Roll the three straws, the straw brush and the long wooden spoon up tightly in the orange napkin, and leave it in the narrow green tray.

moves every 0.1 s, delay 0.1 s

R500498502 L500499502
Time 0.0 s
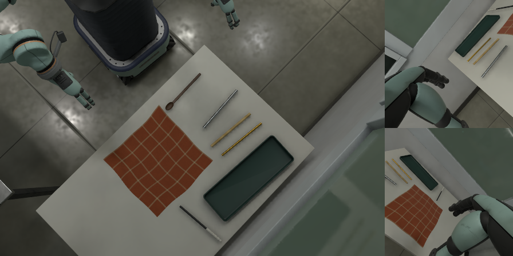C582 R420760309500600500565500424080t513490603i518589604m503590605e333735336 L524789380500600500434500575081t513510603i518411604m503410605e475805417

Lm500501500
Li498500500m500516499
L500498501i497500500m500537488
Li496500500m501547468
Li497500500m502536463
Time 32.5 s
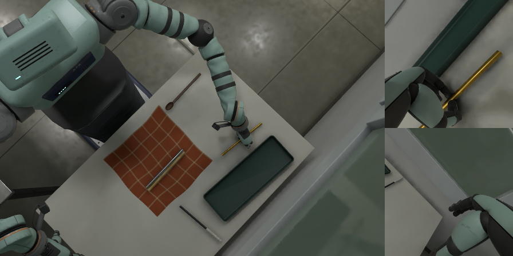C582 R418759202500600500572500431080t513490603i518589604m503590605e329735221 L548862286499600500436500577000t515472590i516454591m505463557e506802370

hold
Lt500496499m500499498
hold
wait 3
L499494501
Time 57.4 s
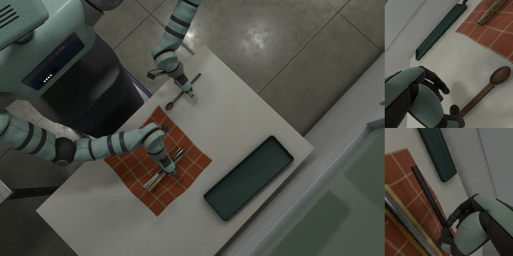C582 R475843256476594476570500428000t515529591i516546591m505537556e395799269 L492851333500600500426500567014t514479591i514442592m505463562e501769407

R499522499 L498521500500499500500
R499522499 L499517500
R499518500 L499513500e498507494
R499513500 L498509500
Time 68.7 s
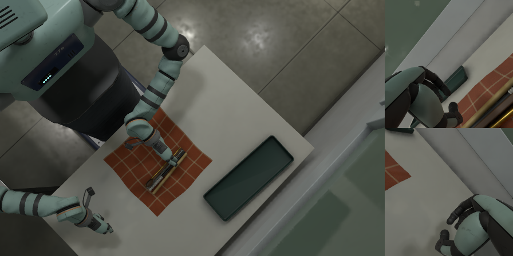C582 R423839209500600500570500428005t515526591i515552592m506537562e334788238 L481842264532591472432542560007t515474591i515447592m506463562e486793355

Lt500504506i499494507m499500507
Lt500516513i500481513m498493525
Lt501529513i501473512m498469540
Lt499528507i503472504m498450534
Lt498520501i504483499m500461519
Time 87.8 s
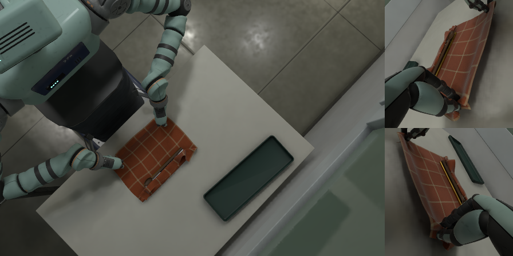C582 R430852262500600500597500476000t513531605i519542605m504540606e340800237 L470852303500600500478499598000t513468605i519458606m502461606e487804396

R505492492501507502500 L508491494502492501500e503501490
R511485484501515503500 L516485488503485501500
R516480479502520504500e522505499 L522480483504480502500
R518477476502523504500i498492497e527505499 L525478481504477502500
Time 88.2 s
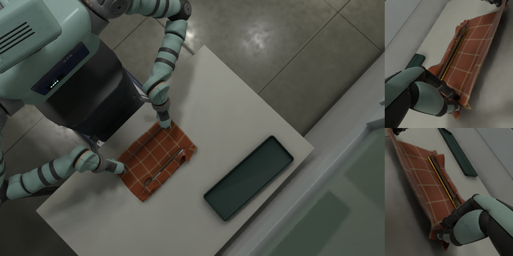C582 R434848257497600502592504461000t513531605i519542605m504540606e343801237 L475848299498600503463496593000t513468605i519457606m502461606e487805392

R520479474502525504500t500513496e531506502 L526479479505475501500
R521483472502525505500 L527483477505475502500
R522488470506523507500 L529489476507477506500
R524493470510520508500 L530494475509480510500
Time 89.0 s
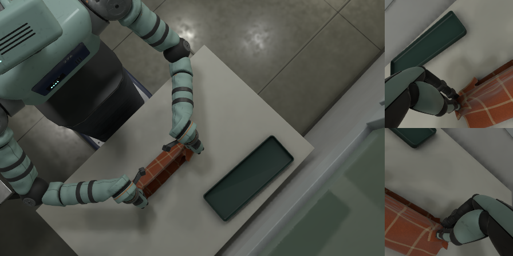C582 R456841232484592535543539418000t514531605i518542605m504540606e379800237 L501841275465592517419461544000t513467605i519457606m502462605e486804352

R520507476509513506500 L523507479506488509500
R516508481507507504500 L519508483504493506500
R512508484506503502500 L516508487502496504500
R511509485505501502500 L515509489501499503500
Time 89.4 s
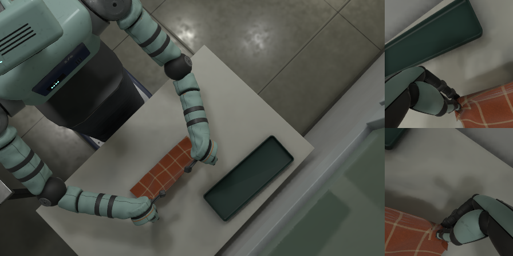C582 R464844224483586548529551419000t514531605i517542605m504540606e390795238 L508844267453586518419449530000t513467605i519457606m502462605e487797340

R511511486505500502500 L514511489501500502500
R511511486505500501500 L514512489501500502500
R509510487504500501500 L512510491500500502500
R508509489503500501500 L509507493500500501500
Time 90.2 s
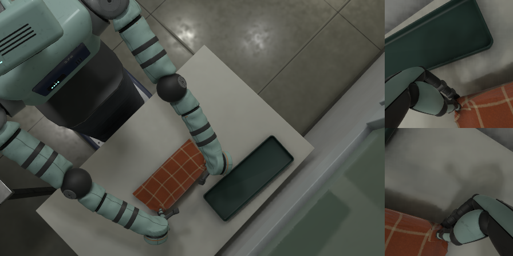C582 R472852216480578559526562426000t514531605i517542605m504540606e414777245 L516852260447582520423443528000t513467605i519457606m502462605e483776317

hold
hold
R497498500500500500500t499509497i500495499m500498499 Lt500490497i498506498m501500500
Rt498491501i501514503m499517503 Lt499509502i500488503m500483504
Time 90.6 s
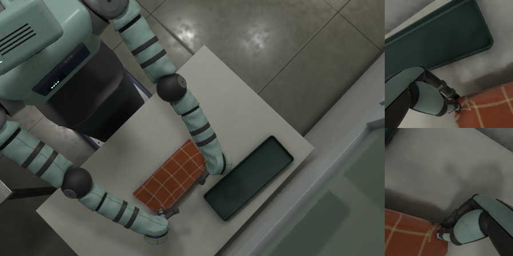C582 R472852216480579558526562426000t514531605i517542605m504540606e414777245 L516852259447583520422443528000t513467605i519457606m502462605e483776317

Rt498469500i501535502m499536502 Lt499533501i500466502m500460503
Rt499460498i500545499m500544499 Lt500542498i501460499m500454499
Rm501531497 Li498470498m501467497
R497497502m501518496 Lt500518496i498482496m501483496
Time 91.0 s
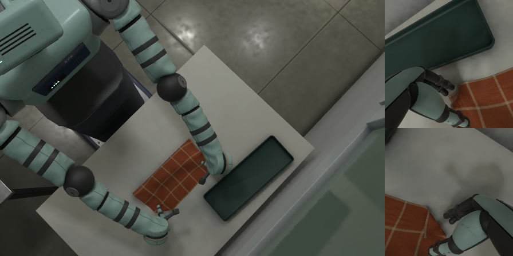C582 R472852216480579558526562426071t512497605i518582607m503581607e416775246 L516852260447583520422444528070t513502605i519420607m502418607e483776317

Re498502499
hold
Lt500501500
hold
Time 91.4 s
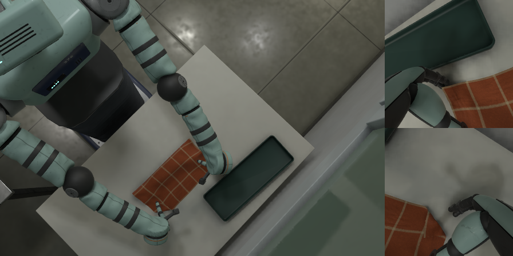C582 R472852216480579558526562426080t513491603i518588605m503588605e416775246 L516852260447583520422444528081t512510603i518412605m503412605e484776318

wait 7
Rm500501500
hold
hold
Rm500501501
hold
hold
hold
hold
Rm499502499
hold
hold
hold
hold
Rm500502500
hold
hold
hold
hold
hold
Rm500503499
hold
hold
hold
hold
Rm500502500
hold
hold
hold
hold
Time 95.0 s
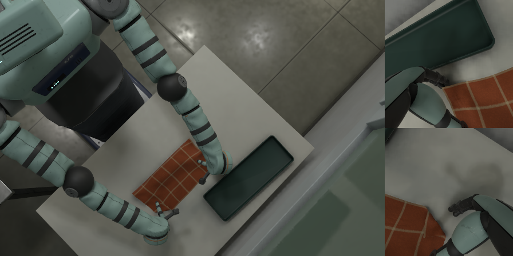C582 R472852216480579558526562426080t513491603i518588605m503589605e416775246 L516852260447583520422444528081t512509604i518412605m503412605e484776318

Rm500502500
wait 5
R499496500498500499500m500502500 L500495501499500498500
R504492495494500498500 L505491496498500495500
R507487494490498496500m500500501 L506488492496501491500
R507485497487496494500m500499500 L503486492495504489500
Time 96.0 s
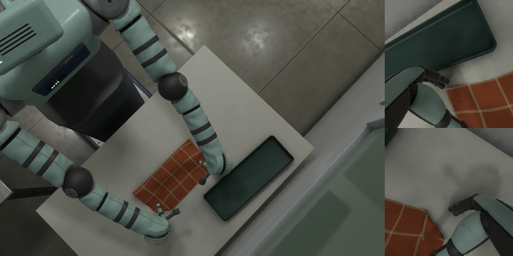C582 R473851214480581555527558423080t513491603i518588605m503590605e415776245 L518851258450585519420447529081t512509604i518412605m503412605e484776318

R502486506487492492500m500498500 L494486498493509488500
R496487518487485491500 L481487505491515488500e512535542
R491489528487481490500 L471490511491519489500e509533544
R488494536488480490500 L463495514491520489500e503530542
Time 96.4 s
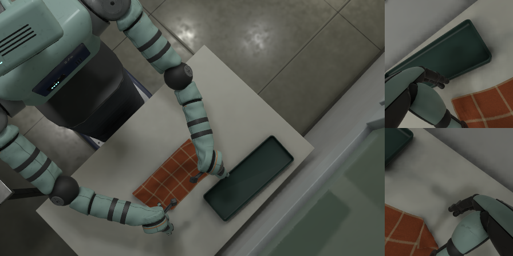C582 R475846215484592535543538418080t513491603i518588605m503589605e399788239 L516846256469594515417466545081t512509604i518412605m503412605e489789332

R487501540488479490500 L458501515490521489500
R486505543488478490500e465519500 L455505515490521489500
R486506543488479490500e469515502 L457507515492520490500
R488506536491483492500 L465506513494516492500
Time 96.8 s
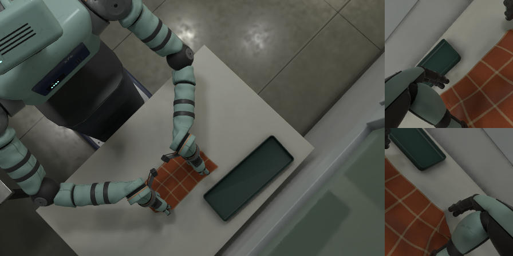C582 R470846231492599512571514431080t513491603i518588605m503589605e382799237 L500846262491599507432489572081t512509604i518412605m503412605e488802351

R492504525494488495500 L476504509495511495500
R496502512497494497500 L488502504497506498500
L497500501
hold
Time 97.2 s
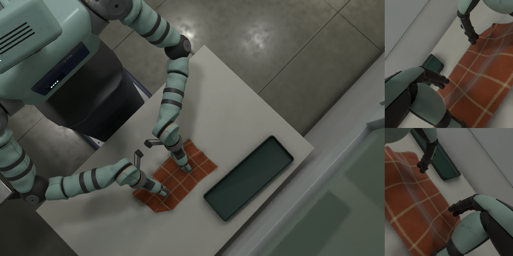C582 R466848242500600500584500445080t513491603i518588605m503589605e374803239 L489848266501600500445500584081t512509604i518412605m503412605e487806359

hold
R499498501
hold
hold
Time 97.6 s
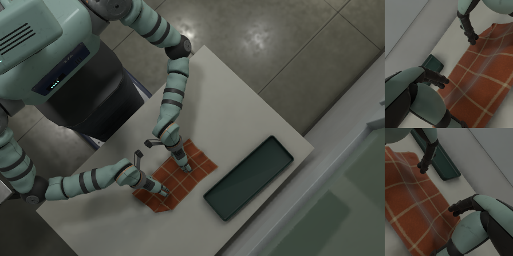C582 R467848242500600500584500445080t513491603i518588605m503589605e374803239 L489848265500600500445500584081t512509604i518412605m503412605e487806359

hold
hold
R500507500500499500500 L500508500
R501515500 L501516499500499500500
R501516500500499500500 L500516499
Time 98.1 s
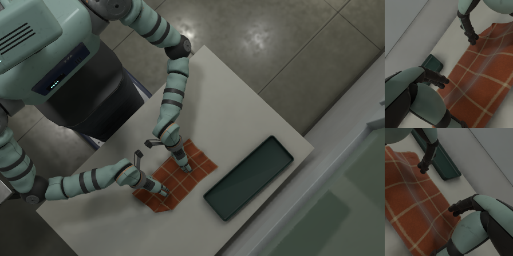C582 R467850242500600500584500446080t513491603i518588605m503589605e374803239 L489850265500600500445500584081t512509604i518412605m503412605e486806359

R500514500 L499513500
R499512500 L500512501
R499509501 L500510501
R499505501 L499505501
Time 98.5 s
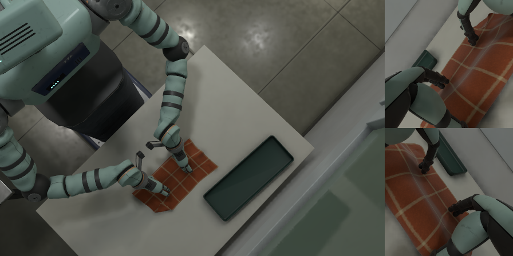C582 R467857242500600500585500447080t513491603i518588605m503589605e374804241 L490857265500600500445500583081t512509604i518412605m503412605e484807358

hold
hold
hold
R499499501t500509501i500495501m500495500 L499499501t500492501i500507501m500505500
R499499502 L498499502
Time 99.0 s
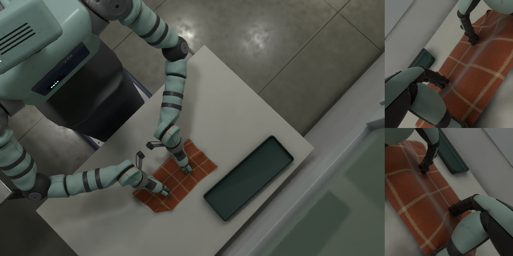C582 R467858242500600500585500447080t513492604i518587605m503588605e374805241 L489858265500600500445500583081t513508604i518414605m503412605e484808359

R498498503t500508501i500495500m500495500 L497499502t500493500i500506500m500506500
R498498503t500506500i500496500m500495500 L497499502t500495500i500504500m500506500
R498498503t500505500i500496500m500495500 L497499502t500495500i500504500m500506500
Rt500505500i500496500m500495500 L498498502t500494500i500505500m500506500
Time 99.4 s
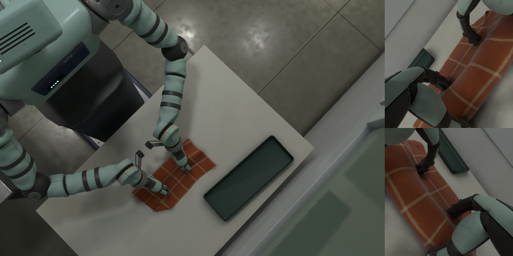C582 R466858243500600500584500447067t513501604i518581606m503582605e374805241 L488859266500600500445500583068t513500604i518421605m503418605e484808359

R499498502t500506500i500496500m500495500 L498498502t500495500i500505500m500506501
R498499503t500506500i500496500m500495500 L498499502t500495500i500504500m500506501
R498499503t500505500i500496500m500495500 L497499502t500495500i500505500m500505500
R498498503t500505500i500496500m500495500 L497499502t500495500i500505500m500505500
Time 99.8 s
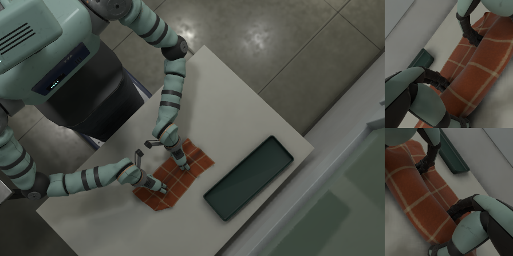C582 R466858244500600500585500447054t513508604i518575606m504575605e373805242 L487858266500600500445500583055t512494604i518427605m503425605e484808360

R498498503t500504500i500496500m500495500 L497499502t500495500i500505500m500505500
R498499502t500504500i500496500m500495500 L497499502t500495500i500505500m500505500
R498499503t500504500i500496500m500495500 L498499502t500495500i500505500m500505500
R498498503i500496500m500495500 L498499502i500505500m500505500
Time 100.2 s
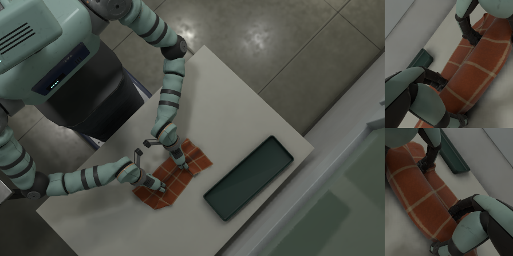C582 R465858245500600500585500447045t512512604i518571606m504569605e372806242 L487858267500600500445500583045t512489604i517432605m503431605e483809360

R498498503t500504500i500495500m500495500 L497499502t500496500i500505500m500505500
R498499502m500495500 L497499502i500505500m500505500
R498499502t500504500i500495500m500495500 L498499502t500496500i500505500m500505500
R498499503t500504500i500495500m500495500 L498499502t500496500i500505500m500505500
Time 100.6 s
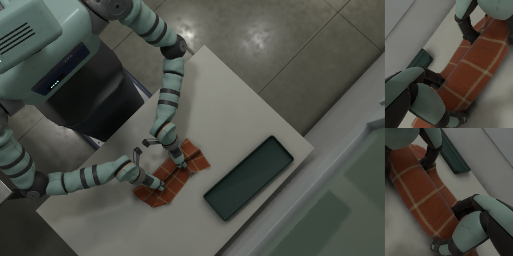C582 R464858246500600501585500447038t513514605i518567606m504564605e372806242 L486858267500600500445500583037t512486604i517436605m503436605e483809361

R499498503t500504500i500495500m500495500 L497499503t500496500i500505500m500505500
R499498503t500504500i500494500m500495500 Lt500496500i500506500m500505500
R498498503t500504500i500494500m500495500 L498499502t500496500i500506500m500505500
Rt500504500i500494500m500494500 L497499502t500496500i500506500m500505500
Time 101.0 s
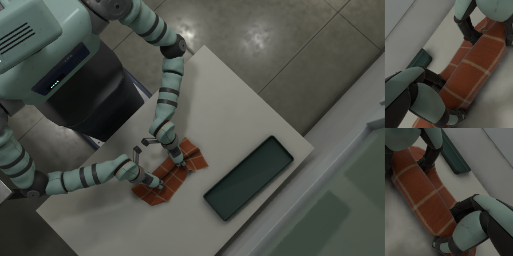C582 R464858247500600501584500447028t513518605i518561606m504558606e372807243 L485858268500600500445500583027t512482605i517442606m503442605e482810361

R498499502t500505500i500494500m500494500e501498497 L497499502t500495500i500506500m500505500
R498499503t500505500i500493500m500494500 L497499502t500495500i500507500m500505500
Rt500506500i500493500m500494500 Lt500494500i500508499m500505500
Rt500506499i500492499m500494499 L499500501t500498500i500503499m500505500
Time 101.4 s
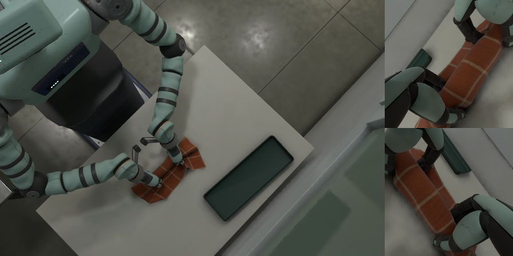C582 R463858248500600500585500447021t513520605i518556606m504553606e371806242 L484858269500600500445500583022t512481605i517445607m503448605e482810362

Rt500502499i500490499m500493499 Lt500497499m500506500
Rt500503499i500495499m500492499 Lm500506500
hold
Rt500505499 Lt501488498i500506499m501503498
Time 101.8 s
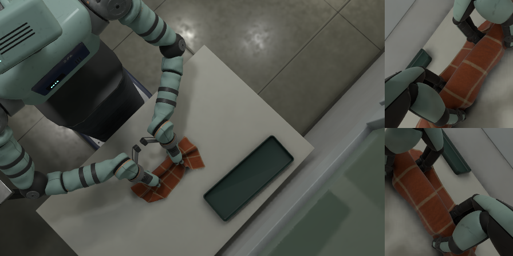C582 R464858248500600500584500446020t513517605i518552607m503549607e371806242 L484858268500600500445500583022t513483605i517447606m503451607e482810362

Rt500511498i499491497m500496497 Lt501482496i500509497m501504497
Rt500513497i499490497m500495497 Lt501478494i500511496m501506496
Rt501513497 Lt501480495
Rt500510498i500492498
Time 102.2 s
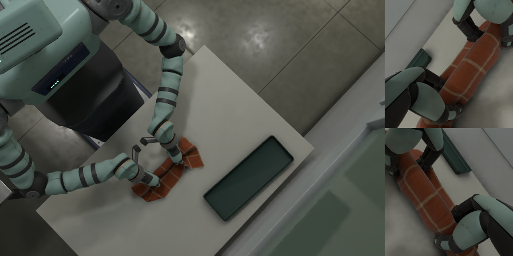C582 R463858248500600500584500446010t513523604i517547605m503545605e371806242 L484858269500600500445500583008t513473603i518451605m504453604e482810362

Rt500510498m500498499 Lt501489497m500503499
Rt500510498i500491497m500497499
Rt501511497i499490496 Lt501488496i499508497m500504498
Rt500507498i499493497
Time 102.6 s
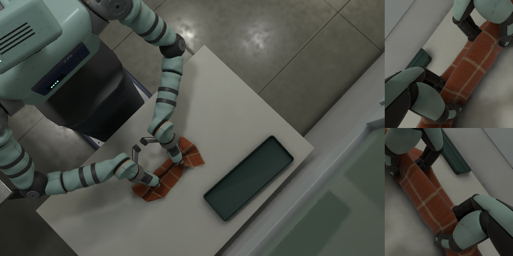C582 R463858248500600500584500446008t513525604i518547606m503544605e371806242 L484858269500600500445500583008t514473604i518451604m504453604e482810362

Rt500506499i499494498
Rt500507498i499493498 Lm500504499
Rt500508498 Lt500493498i500505499m500502500
Rt500506499i500494498 Lt500496499i500503499m500501500
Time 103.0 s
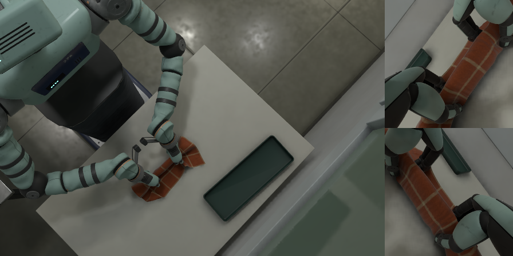C582 R463858248500600500584500446008t513525604i517547606m503544605e371806242 L484858269500600500445500583007t514472604i517451604m504454604e482810362

hold
Li500504499m500502499
Lt500494498
Rt500507498i499494498 Lt500493498i500505499
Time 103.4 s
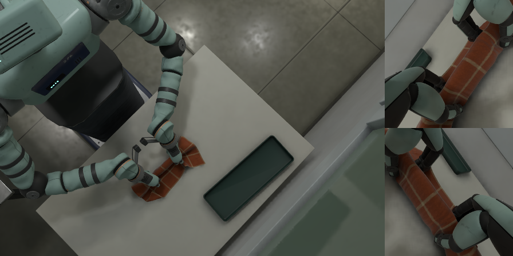C582 R463858248500600501584500446008t513524604i518546606m503544605e371806242 L484858269500600500445500583008t514473604i518451605m503454605e482810362

Lt500492498m500503499
Lt499495499i500503499m500502500
hold
hold
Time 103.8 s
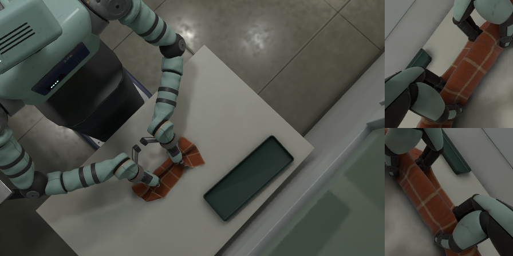C582 R463858248500600501584500446008t514524604i517546606m503544605e371806242 L484858269500600500445500583008t514474604i518452605m503454605e482810362

Rt500508499i500493498 Lt500493498i500504499m500502499
R499496500t500509498i500492497m500497499 L500496501t500492498i500505499e504497499
R499488500t500510498 L500488501t500491498m500503499
R500479500 L501480500
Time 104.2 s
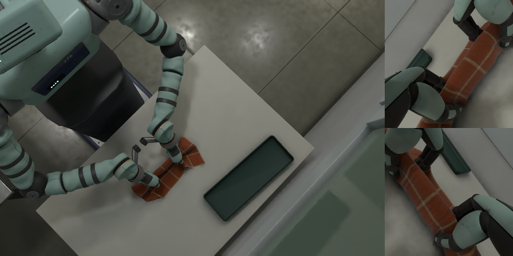C582 R463857247500600501584500446007t514524604i518546606m503543605e371806242 L484857269500600500445500583005t514471604i518453605m503455605e483810362

R502475499t500509498i499493498 L501475498
R504472496t500508498 L504471495t500497499
R508468492i500493498 L508467491
R511464489t499507499i500493498 L511464488
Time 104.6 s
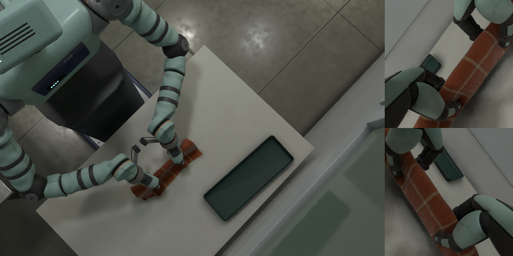C582 R466844245500600500584500446007t514525604i518546606m503543605e373803239 L486844266500600500445500583001t514469603i518454605m503456604e485807359

R512462488 L512463487t499498500e512485483
R512462488 L512463488
R512463489m501498500e517482489 L512463489
R511466490 L510466490
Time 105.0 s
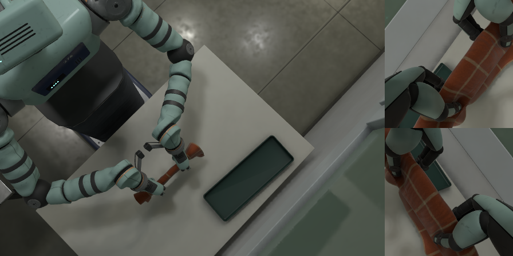C582 R471830240500600501584500446008t514524605i518546606m503543605e378799236 L491830261500600500445500583002t513470604i518454604m503456604e489802354

R508473492 L507473491
R505482495m500497499 L505481494t500497499
R502491498
hold
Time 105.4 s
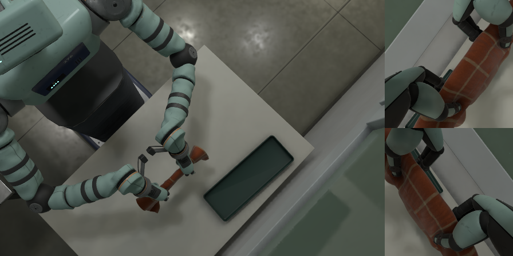C582 R474820237500600501584500446008t514523605i518546606m504542605e383793233 L494820258500600500445500583001t513470604i518454604m503457604e492797348

hold
hold
hold
hold
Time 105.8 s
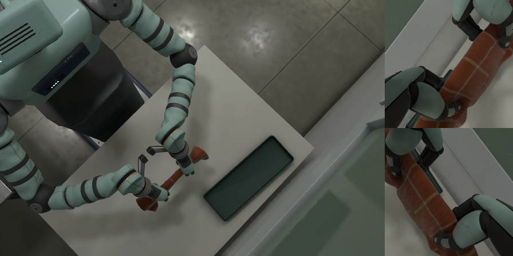C582 R474820237500600501584500446008t514523605i518546606m503542605e383793233 L494821258500600500445500583001t513469604i518454604m503457604e492797348

hold
hold
hold
R499498501
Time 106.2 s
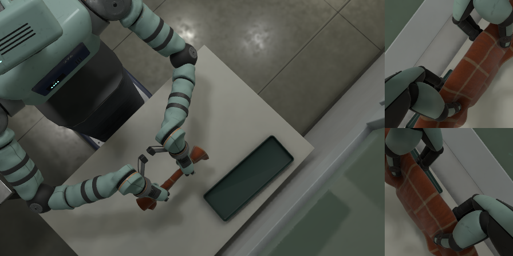C582 R474820237500600501584500446008t514523605i518546606m503542605e383793233 L494821258500600500445500583001t513469604i518454604m503457604e492797348

hold
hold
hold
B500507500
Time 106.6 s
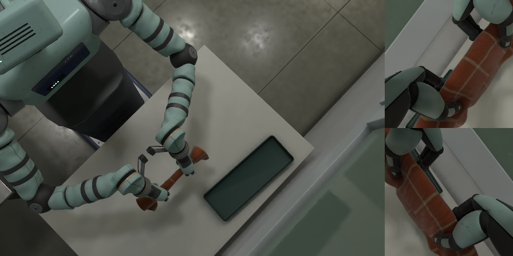C582 R474820237500600501584500446008t514523605i518546606m503542605e383793233 L494821258500600500445500583001t513469604i518454604m503457604e492797348

B500521500
L502498503 B500535500
B501546500
B501554499
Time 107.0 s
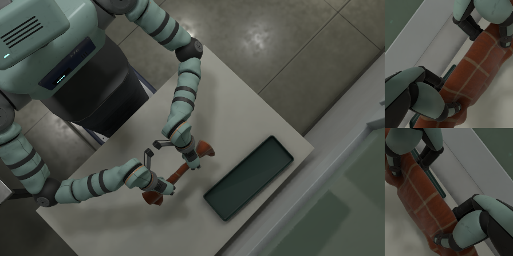C582 R481820244500600501584500446008t514523605i518546606m503542605e389793239 L502820265501600501445500583001t513469604i518454604m503457604e498797355

B501556499
B500552500
B500544500
B500532500
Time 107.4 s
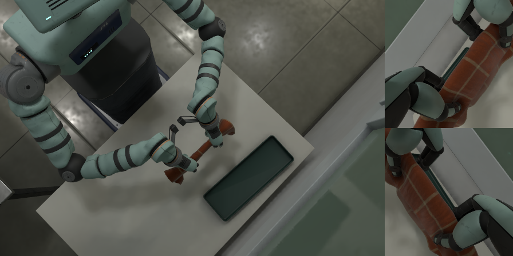C582 R499820262500600500584500446008t514523605i518546606m503542605e406793256 L519821283500600500445500583001t513469604i518454604m503457604e514797371

B500518500
hold
hold
hold
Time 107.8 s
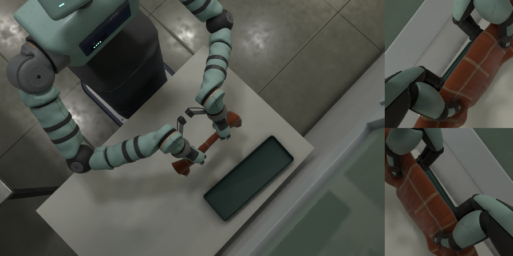C582 R503820266500600501584500446008t514523605i518546606m503542605e412793262 L523821287500600500445500583001t513469604i518454604m503457604e521797377

hold
hold
hold
hold
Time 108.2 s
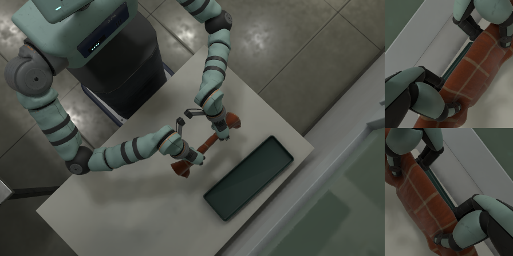C582 R503820266500600500584500446008t514523605i518546606m503542605e412793262 L523821287500600500445500583001t513469604i518454604m503457604e521797378

hold
hold
hold
hold
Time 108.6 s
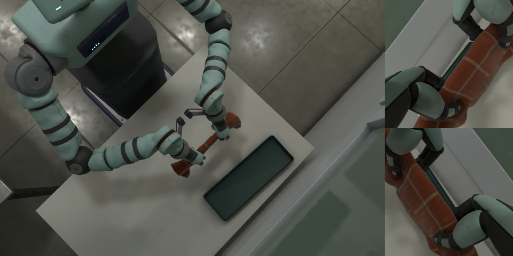C582 R503820266500600501584500446008t514523605i518546606m503542605e412793262 L523821287500600500445500583001t513469604i518454604m503457604e521797378

hold
R499501501e501504502 L499501501e498504499
R499509501e502516504 L499509501e494516497
R500517501e504529505 L500518501e492529496
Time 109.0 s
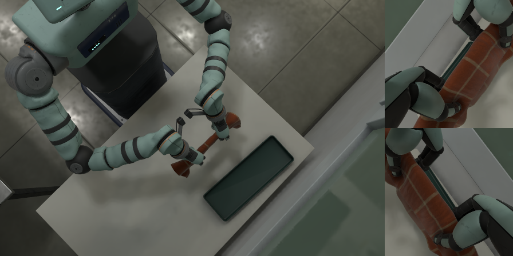C582 R503821266500600501584500446008t514523605i518546606m503542605e412793263 L523822287500600500445500583001t513469604i518454604m503457604e520798378

R500523500e504536506 L500524500501500501500e491536495
R500525500500500501500e504536506 L500525500e490536494
R500521501i499492498e504533504 L499520500e491534495
R499517501e504532503 L498517501e492533494
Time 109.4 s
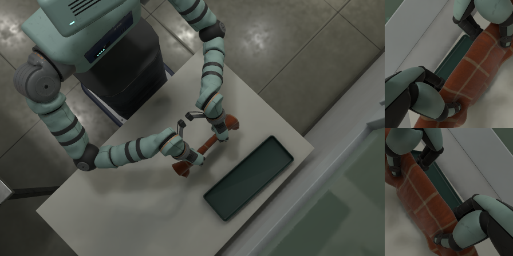C582 R503833266499600501584502446008t514523605i518546606m503542605e413808265 L523833287499600501445498583001t513469604i518454604m503457604e516813376

R499516501t500509498e505533505 L499516501499500499500e490534493
R499513501500500499500e507534506 L499512501e487534490
Re508529508 Le484529487
R499497501 L500498501500500499500e487515491
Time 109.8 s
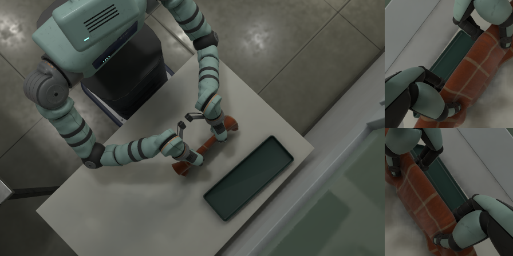C582 R503840266500600501584501446009t514522605i518546607m503542605e415823268 L523840287499600500445499583001t513469604i518454604m503457604e511828373

R499495502499499500500 Le494502497
hold
Re500502503
R500501500500500500500
